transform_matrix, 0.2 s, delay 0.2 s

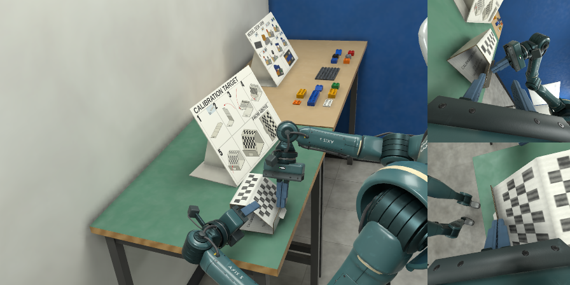R 499 96 54, -22 35 -91, 85 53 0, 1. L 473 238 110, 28 -94 -20, -51 -32 80, 55. Base. Camera -270 794 844, 74 -47 -48, -58 -81 -10
right matrix: -0.486 0.845 -0.221 0.499 0.768 0.534 0.354 0.096 0.418 0.002 -0.909 0.054; gripper: 0.001
left matrix: 0.813 -0.510 0.280 0.473 0.121 -0.323 -0.939 0.238 0.569 0.798 -0.200 0.110; gripper: 0.055
base: 0.000 0.000 0.000

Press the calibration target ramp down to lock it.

right matrix: -0.503 0.844 -0.185 0.497 0.760 0.534 0.371 0.094 0.412 0.046 -0.910 0.045
left matrix: 0.815 -0.511 0.275 0.444 0.119 -0.317 -0.941 0.251 0.568 0.799 -0.198 0.153; gripper: 0.066
